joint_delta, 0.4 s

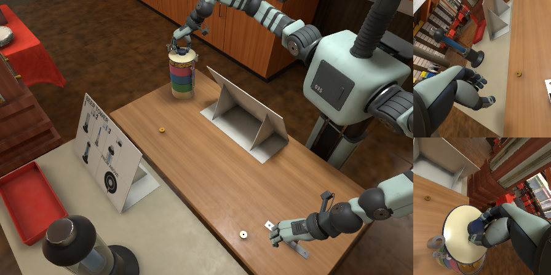R joints 165 88 41 95 81 13 -65, 440 -538 310, 1 1 -100, 92 -39 1, 29, tips 13 16 105, 18 58 106, 3 57 105, -10 51 102. L joints 143 48 10 107 11 -9 -67, 518 299 215, 1 -1 -100, -87 50 -2, 31, tips 13 -18 104, 18 -61 105, 3 -60 105, -11 -61 102. Torso joints 757. Base. Camera 853 419 979, -32 -55 -77, -88 48 2

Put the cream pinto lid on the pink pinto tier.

R402549622395518592464485t501517496i499489497m501495498r500500500 L498498498499496501500501t500500500i500500500m500500500 T501 B500500500
